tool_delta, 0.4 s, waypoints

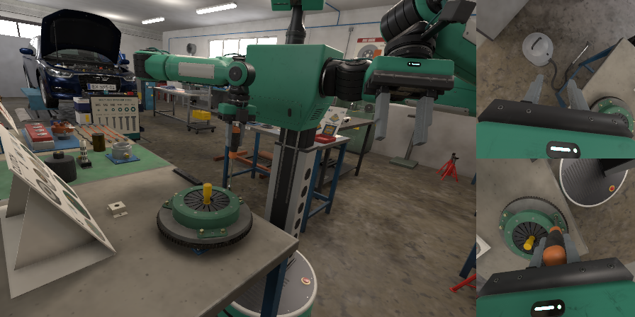R 5 200 735, -1 100 0, 90 1 44, 29. L 262 62 362, -12 88 -46, -97 0 26, 45. Base. Camera 445, 3 33 94, 100 -9 0

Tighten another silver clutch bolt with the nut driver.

R502501505500500516471 L500500499 B500500500
